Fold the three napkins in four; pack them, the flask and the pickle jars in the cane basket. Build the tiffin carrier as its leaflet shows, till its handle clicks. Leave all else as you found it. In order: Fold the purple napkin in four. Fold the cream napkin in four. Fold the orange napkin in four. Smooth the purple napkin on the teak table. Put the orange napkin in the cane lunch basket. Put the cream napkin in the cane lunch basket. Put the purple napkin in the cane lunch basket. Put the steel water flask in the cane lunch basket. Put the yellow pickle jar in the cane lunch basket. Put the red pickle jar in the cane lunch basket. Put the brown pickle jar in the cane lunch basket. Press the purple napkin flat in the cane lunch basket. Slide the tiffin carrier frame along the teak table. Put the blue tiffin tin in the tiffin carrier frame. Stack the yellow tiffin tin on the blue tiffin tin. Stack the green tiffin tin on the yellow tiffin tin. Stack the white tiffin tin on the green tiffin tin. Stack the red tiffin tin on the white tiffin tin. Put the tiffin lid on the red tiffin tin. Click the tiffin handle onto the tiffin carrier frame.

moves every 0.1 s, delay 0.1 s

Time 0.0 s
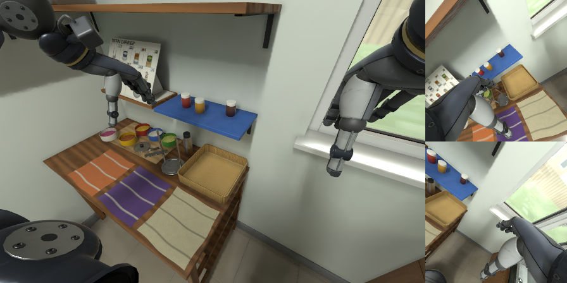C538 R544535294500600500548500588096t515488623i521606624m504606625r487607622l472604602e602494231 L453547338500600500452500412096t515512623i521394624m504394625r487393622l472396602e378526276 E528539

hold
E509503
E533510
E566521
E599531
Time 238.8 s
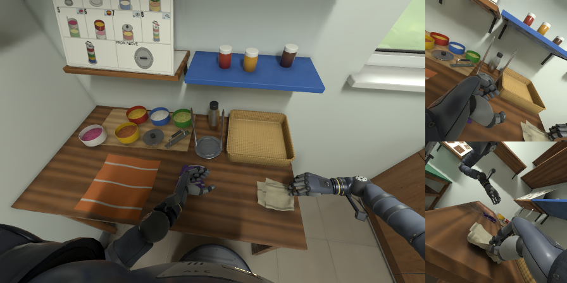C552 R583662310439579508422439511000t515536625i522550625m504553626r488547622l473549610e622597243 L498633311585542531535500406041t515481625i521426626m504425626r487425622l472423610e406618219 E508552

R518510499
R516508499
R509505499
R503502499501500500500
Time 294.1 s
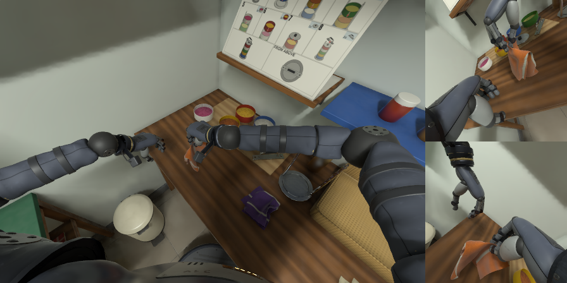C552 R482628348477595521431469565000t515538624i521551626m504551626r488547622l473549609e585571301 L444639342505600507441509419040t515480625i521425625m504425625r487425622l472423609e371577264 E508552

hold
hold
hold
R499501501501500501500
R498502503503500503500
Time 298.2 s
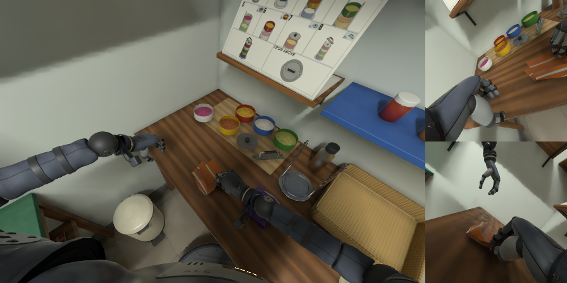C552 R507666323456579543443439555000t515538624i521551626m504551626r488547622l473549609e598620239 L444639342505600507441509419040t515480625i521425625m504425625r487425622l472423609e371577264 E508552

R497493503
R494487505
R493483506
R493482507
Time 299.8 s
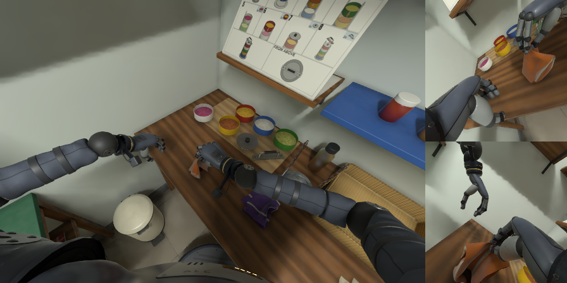C552 R486637339455579542443438555000t515538624i521551626m504551626r488547622l473549609e595606273 L444639342505600507441509419040t515480625i521425625m504425625r487425622l472423609e371577264 E508552

R486490510
R488491507
R493495504
hold
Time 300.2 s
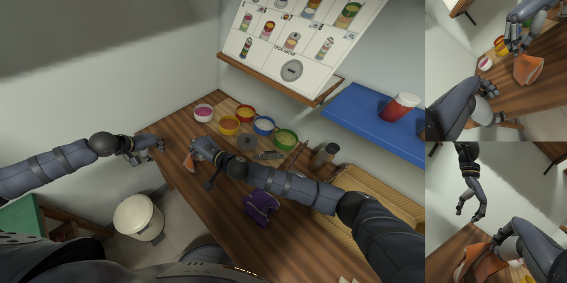C552 R481634342455579542443438555000t515538624i521551626m504551626r488547622l473549609e591605277 L444639342505600507441509419040t515480625i521425625m504425625r487425622l472423609e371577264 E508552

R500499500
hold
hold
hold
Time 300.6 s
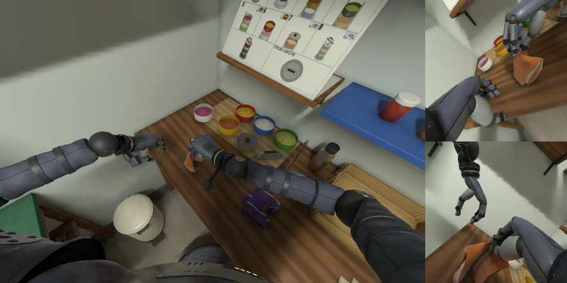C552 R481633343455579543443438555000t515538624i521551626m504551626r488547622l473549609e590605278 L444639342505600507441509419040t515480625i521425625m504425625r487425622l472423609e371577264 E508552

hold
hold
hold
hold
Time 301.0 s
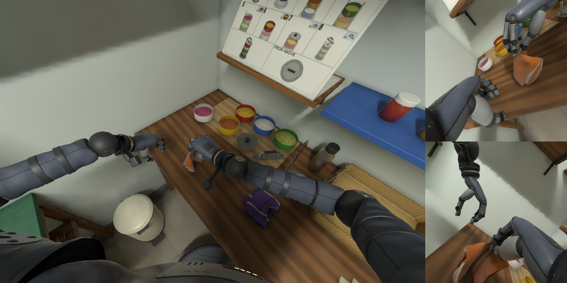C552 R481633343455579543443438555000t515538624i521551626m504551626r488547622l473549609e590605278 L444639342505600507441509419040t515480625i521425625m504425625r487425622l472423609e371577264 E508552

hold
hold
hold
hold
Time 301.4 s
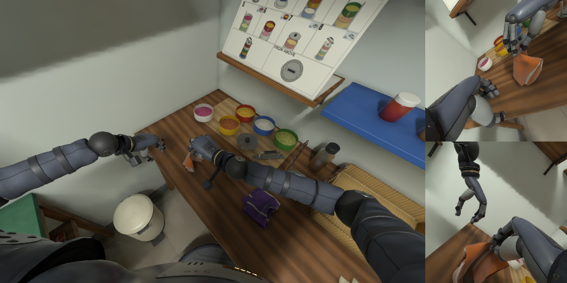C552 R481633343455579543443438555000t515538624i521551626m504551626r488547622l473549609e590605278 L444639342505600507441509419040t515480625i521425625m504425625r487425622l472423609e371577264 E508552

hold
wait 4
R503497498498500497500
R506494496495500495500
R508492494494500493500
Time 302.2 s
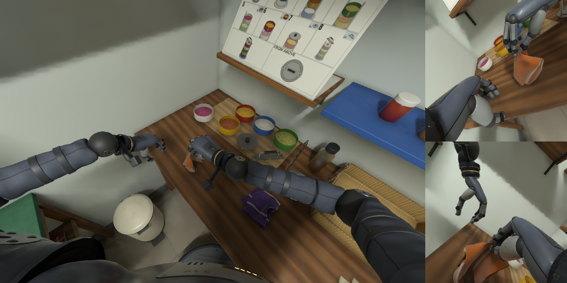C552 R482633342457581541442441556000t515538624i521551626m504551626r488547622l473549609e592601281 L444639342505600507441509419040t515480625i521425625m504425625r487425622l472423609e371577264 E508552

R509492493493500492500
R509491493492500492500
R510491493492500492500e507466519
R512493491491500491500
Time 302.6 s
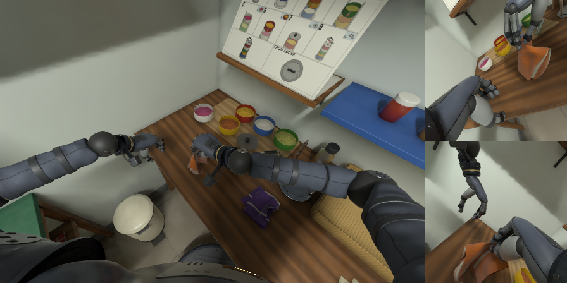C552 R486629339467589532436454562000t515538624i521551626m504551626r488547622l473549609e596588288 L444639342505600507441509419040t515480625i521425625m504425625r487425622l472423609e371577264 E508552

R513497489491500490500
R514499487491500490500
R515499487490500490500
R515499487490500490500
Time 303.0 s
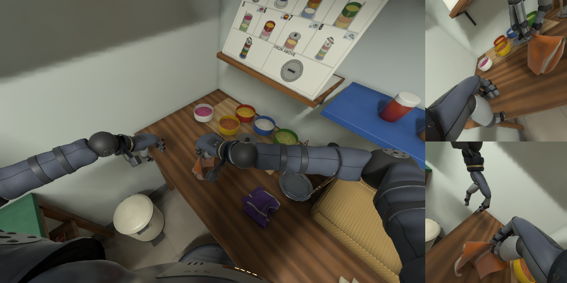C552 R493629333481596519431473567000t515538624i521551626m504551626r488547622l473549609e598576293 L444639342505600507441509419040t515480625i521425625m504425625r487425622l472423609e371577264 E508552

R514499487490500490500
R514499488490500489500
R514499488490500489500
R514499488490500490500
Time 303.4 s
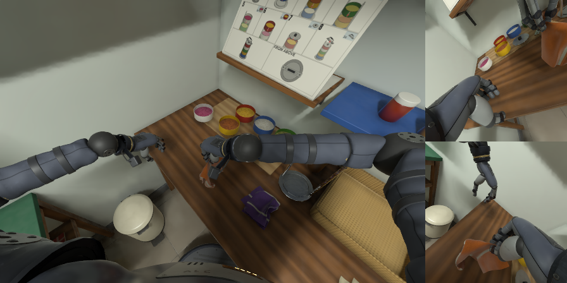C552 R500628327496600505429494570000t515538624i521551626m504551626r488547622l473549609e598566296 L444639342505600507441509419040t515480625i521425625m504425625r487425622l472423609e371577264 E508552

R513500488491500491500e499481505
R513500488491500491500
R512500489491500491500
R512501491492500492500
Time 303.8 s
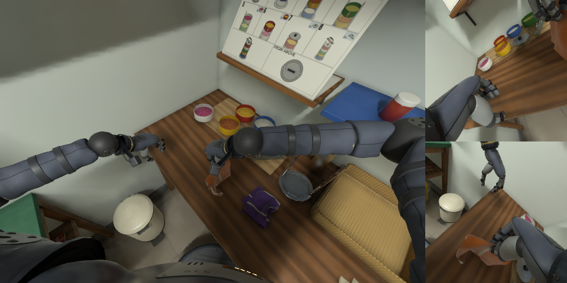C552 R506628321510599491429513569000t515538624i521551626m504551626r488547622l473549609e597560298 L444639342505600507441509419040t515480625i521425625m504425625r487425622l472423609e371577264 E508552

R511502492493500492500
R511506494493500493500
R509510496494500494500
R504512500496500496500
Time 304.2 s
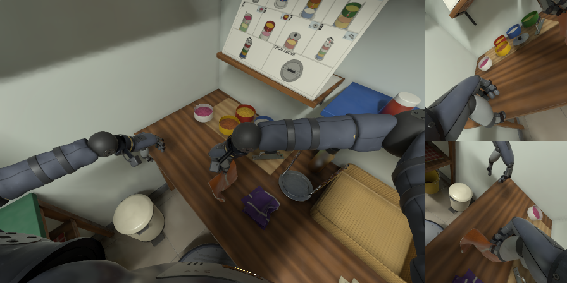C552 R511630318520596480431528567000t515538624i521551626m504551626r488547622l473549609e596558299 L444639342505600507441509419040t515480625i521425625m504425625r487425622l472423609e371577264 E508552

R498512503498499498500
R496513505499500498500
R495514505499500498500
R493514507499500499500
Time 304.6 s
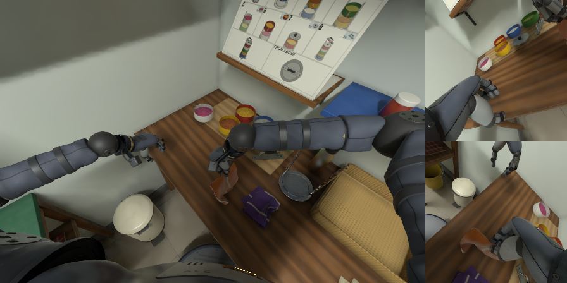C552 R511636319524594477432533566000t515538624i521551626m504551626r488547622l473549609e592561300 L444639342505600507441509419040t515480625i521425625m504425625r487425622l472423609e371577264 E508552

R492513509499500499500
R491513509499500499500
R490514510499500499500
R489515511499500499500
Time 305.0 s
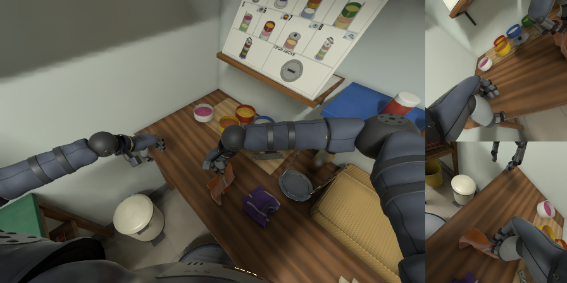C552 R507642323526593475433536565000t515538624i521551626m504551626r488547622l473549609e586565302 L444639342505600507441509419040t515480625i521425625m504425625r487425622l472423609e371577264 E508552

R489515511499500499500e482506505
R489515511499500499500
R489515512
R489515511500500499500
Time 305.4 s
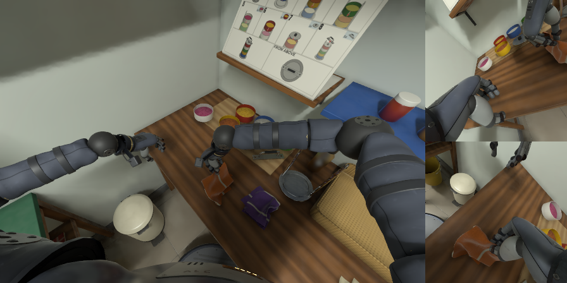C552 R502648328527592473433538564000t515538624i521551626m504551626r488547622l473549609e578568304 L444639342505600507441509419040t515480625i521425625m504425625r487425622l472423609e371577264 E508552

R490515511499500499500
R490515511499500499500
R489515511
R489515511500500499500
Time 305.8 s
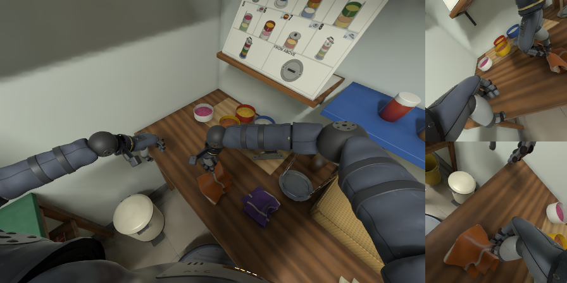C552 R498654332529592472434540564000t515538624i521551626m504551626r488547622l473549609e571572304 L444639342505600507441509419040t515480625i521425625m504425625r487425622l472423609e371577264 E508552

R490514511
R490513510500500499500
R490512510
R491511509e484515495
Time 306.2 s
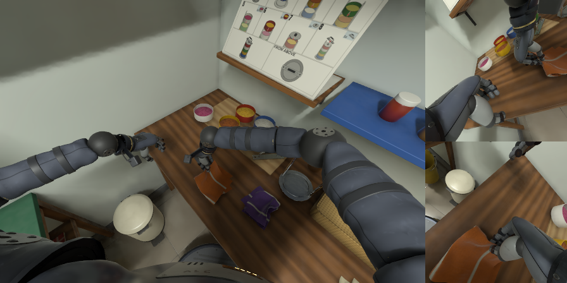C552 R493661337530591471435542563000t515538624i521551626m504551626r488547622l473549609e561577304 L444639342505600507441509419040t515480625i521425625m504425625r487425622l472423609e371577264 E508552

R491509509500500500500e485518493
R492508508e485515494
R493506507500500500500e486510495
R496503504e492505497
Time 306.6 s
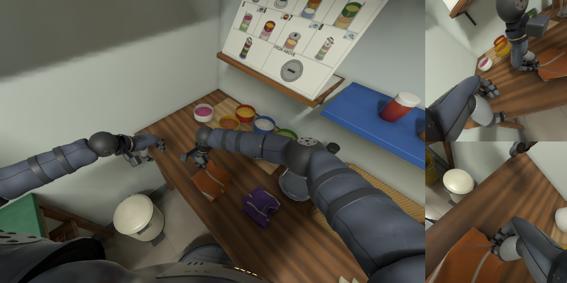C552 R489665341530591471435542563000t515538624i521551626m504551626r488547622l473549609e554584301 L444639342505600507441509419040t515480625i521425625m504425625r487425622l472423609e371577264 E508552

hold
hold
hold
Rt502515495
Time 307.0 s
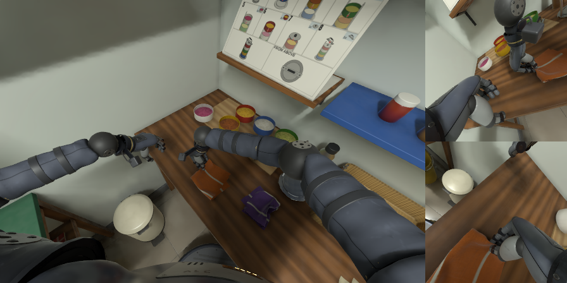C552 R489666342530591471435542563000t515538624i521551626m504551626r488547622l473549609e554584301 L444639342505600507441509419040t515480625i521425625m504425625r487425622l472423609e371577264 E508552

R501499500t501509496i500495498m500500498r499505501l499504501e502505498
R502499499t501498499i500506500m500509499r500509500l497512501e504507497
R503499497t500490500i500516501m500514500r499522502l499517501e505505498
R503498497t500488500i500515499m501514500r500517500l500518500e505504498
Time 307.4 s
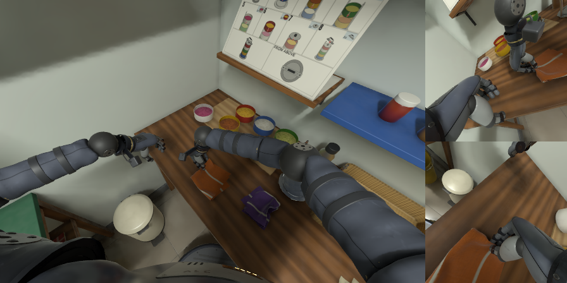C552 R489666341530591471435542563001t515538623i521554626m504556625r487553622l471556610e555586300 L444639342505600507441509419040t515480625i521425625m504425625r487425622l472423609e371577264 E508552

R503498498t500490501r500511499l502507499e505505498
R503498497t500496500i500503499m500503500l501504499e505505498
R503498498e505505498
hold
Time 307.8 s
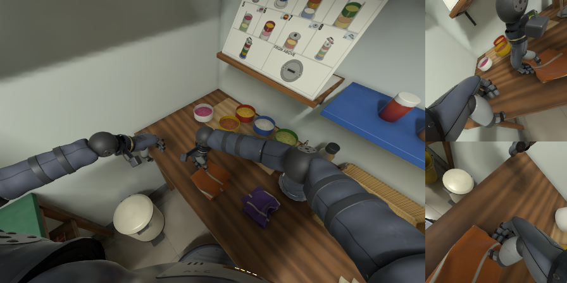C552 R491665340530591471435542563025t515527624i521567625m504567625r487567621l472568609e558588299 L444639342505600507441509419040t515480625i521425625m504425625r487425622l472423609e371577264 E508552

R500499500
R496495504
R493492507
R493488507
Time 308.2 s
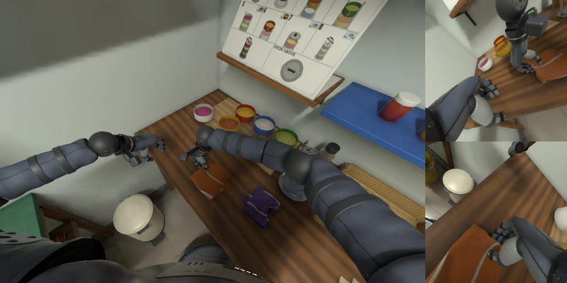C552 R490663341530591471435542563024t515527624i521567625m504567625r487567621l472569609e555587299 L444639342505600507441509419040t515480625i521425625m504425625r487425622l472423609e371577264 E508552

R495486505
R496485503
R498484501
R499483501
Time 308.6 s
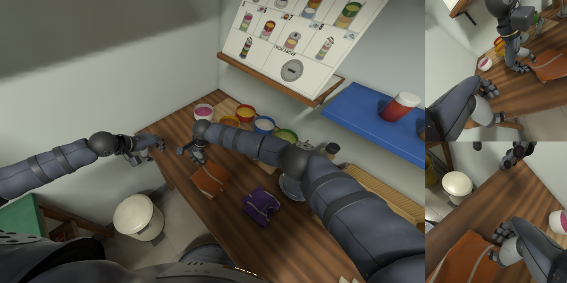C552 R488658343530591471435542563024t515527624i521567625m504567625r487567621l472569609e555585300 L444639342505600507441509419040t515480625i521425625m504425625r487425622l472423609e371577264 E508552

R500484502
R500491501
R500497500
hold
